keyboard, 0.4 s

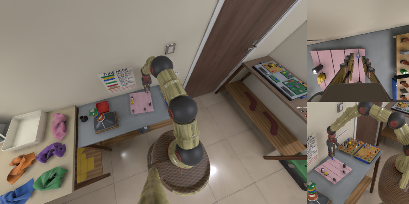R -64 924 662, 0 100 -1, 98 0 18, 27. Camera 1001, 0 88 48, 100 0 0

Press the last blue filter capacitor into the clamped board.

> d2
